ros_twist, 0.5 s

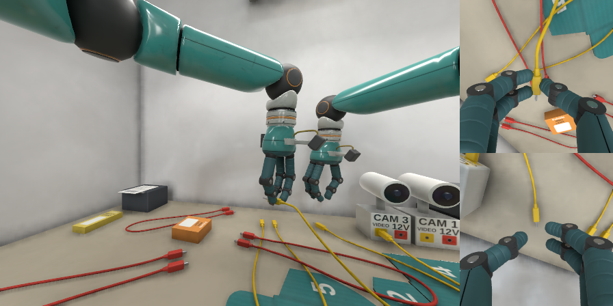R 652 -196 948, 6 6 -100, -39 92 3, 21, tips 0 -19 145, 12 18 147, -12 19 147. L 532 -47 972, 6 5 -100, -79 61 -1, 6, tips 0 12 145, 12 -12 146, -12 -11 146. Base. Head 7 0. Camera 195 11 1064, 99 12 0, 12 -99 0

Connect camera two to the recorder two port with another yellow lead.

right_twist: {linear: {x: 0.001, y: 0.000, z: -0.141}, angular: {x: 0.00, y: -0.02, z: -0.02}}
right_gripper: {position: 0.021}
right_thumb: {thumb_x: 0.000, thumb_y: 0.000, thumb_z: 0.000}
right_index: {index_x: 0.000, index_y: 0.000, index_z: 0.000}
right_middle: {middle_x: 0.000, middle_y: 0.000, middle_z: 0.000}
left_twist: {linear: {x: 0.000, y: 0.000, z: 0.000}, angular: {x: 0.00, y: 0.00, z: 0.00}}
left_gripper: {position: 0.000}
left_thumb: {thumb_x: 0.000, thumb_y: 0.000, thumb_z: 0.000}
left_index: {index_x: 0.000, index_y: 0.000, index_z: 0.000}
left_middle: {middle_x: 0.000, middle_y: 0.000, middle_z: 0.000}
cmd_vel: {linear: {x: 0.000, y: 0.000}, angular: {z: 0.000}}
head: {pan: 0.00, tilt: 0.00}
